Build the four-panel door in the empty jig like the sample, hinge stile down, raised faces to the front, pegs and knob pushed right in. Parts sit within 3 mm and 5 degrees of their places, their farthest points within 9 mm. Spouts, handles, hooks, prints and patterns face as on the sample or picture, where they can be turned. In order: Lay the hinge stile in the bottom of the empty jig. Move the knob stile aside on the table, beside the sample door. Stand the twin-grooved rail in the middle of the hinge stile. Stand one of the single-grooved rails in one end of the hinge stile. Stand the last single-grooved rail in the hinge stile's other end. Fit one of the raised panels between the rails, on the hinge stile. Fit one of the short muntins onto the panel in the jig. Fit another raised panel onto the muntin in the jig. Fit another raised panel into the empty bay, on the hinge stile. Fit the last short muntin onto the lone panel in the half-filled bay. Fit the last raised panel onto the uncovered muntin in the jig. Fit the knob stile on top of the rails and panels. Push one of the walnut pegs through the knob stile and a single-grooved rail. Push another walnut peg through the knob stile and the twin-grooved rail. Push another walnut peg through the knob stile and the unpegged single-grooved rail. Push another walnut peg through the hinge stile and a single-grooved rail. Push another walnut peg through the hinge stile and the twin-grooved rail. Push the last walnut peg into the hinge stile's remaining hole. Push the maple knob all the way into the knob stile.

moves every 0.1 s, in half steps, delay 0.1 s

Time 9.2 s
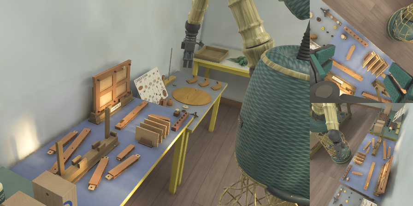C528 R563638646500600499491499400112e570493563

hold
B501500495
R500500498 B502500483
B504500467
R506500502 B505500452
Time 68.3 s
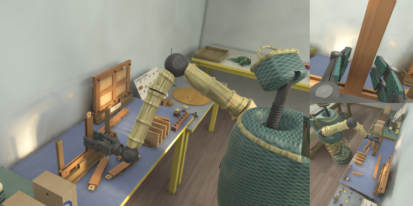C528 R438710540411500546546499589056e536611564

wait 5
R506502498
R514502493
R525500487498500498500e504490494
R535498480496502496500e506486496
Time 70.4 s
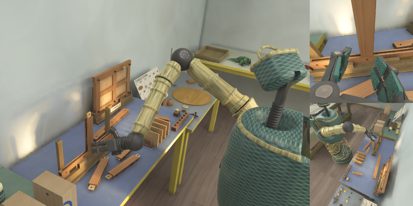C528 R450714528424552540561535571056e546611585

R503516486469514482500
R503518488471514482495
R501518488471516482500
R499518488473518481500
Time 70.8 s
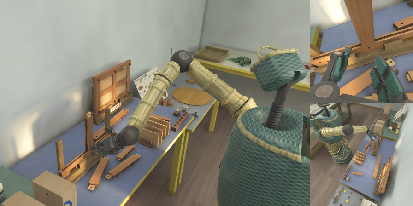C528 R451718525436570533573540555055e546615590

R501520490473518481500
R501520490473518481500
R502520492475518479500
R502520492477520479500
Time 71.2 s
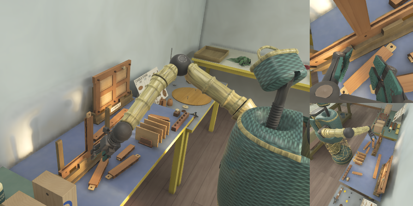C528 R451722523452584525585538535051e545622594

R502520494477520479500
R502520494479520479500
R502520496479522477500
R502520494481522477500
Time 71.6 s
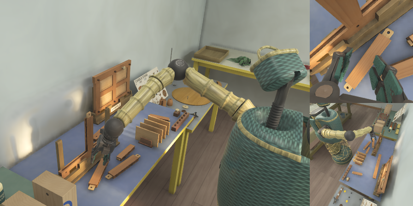C528 R451726521469594516595528516051e543630596

R500520496483522477500
R502520498483522477500
R502518498485522479500
R502516500489518481500
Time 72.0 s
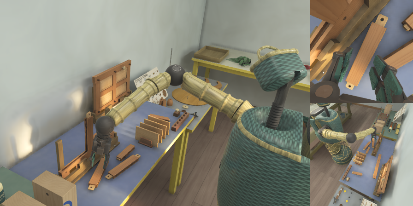C528 R451730520489599506599511496051e540638597

R500510498491512486500
R500506498496508492500
hold
hold
